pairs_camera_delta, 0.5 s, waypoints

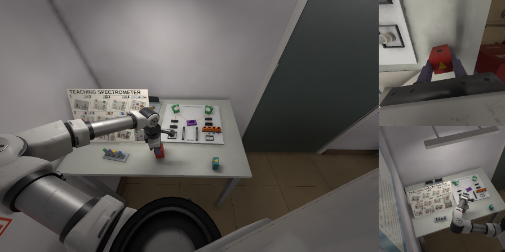R -158 117 698, 1 67 74, 14 73 -67, 43. Base. Head -20 48. Camera 655, 0 -67 -74

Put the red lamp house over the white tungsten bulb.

position x=+11 y=-69 z=-40 rotation rx=+0.2 ry=-20.2 rz=-22.3 grip=-9 | base forward=+0 left=+0 turn_left=+0.0 | head pan=-0.1 tilt=+0.0
